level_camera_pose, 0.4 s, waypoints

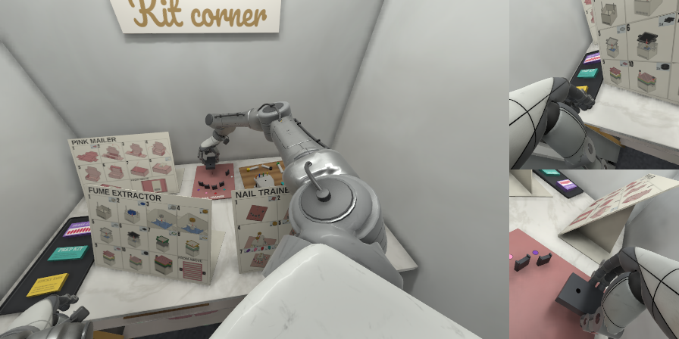R -238 578 721, 1 100 0, -99 1 -12, 42, tips 14 22 134, 26 79 135, 7 80 135, -11 46 60. L -411 527 58, 0 100 0, 80 0 -61, 104, tips 9 10 133, 25 -112 135, 6 -113 135, -11 -113 131. Base. Head -53 41. Camera 660, 0 66 75, 100 0 0
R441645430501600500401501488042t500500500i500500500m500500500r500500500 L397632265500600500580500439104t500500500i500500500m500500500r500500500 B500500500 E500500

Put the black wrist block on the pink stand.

R440647430501600500401501488027t503535489i498481495m499483494r500499500 E501500
